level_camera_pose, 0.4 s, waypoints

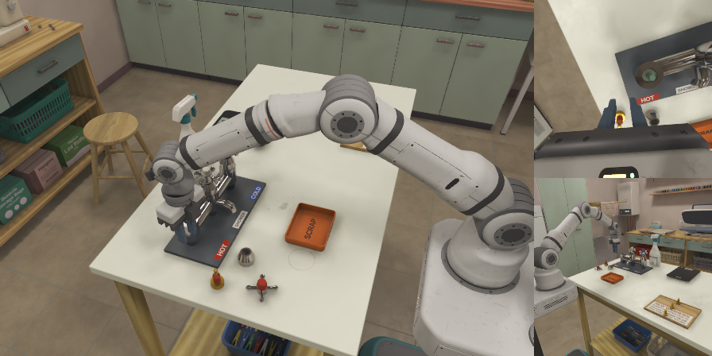R -204 783 689, 0 100 0, 55 0 84, 24. Base. Camera 900, -1 66 75, 100 1 0
R449696422500600500555500584024 B500500500

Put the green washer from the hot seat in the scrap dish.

R447686437500600500560500580024
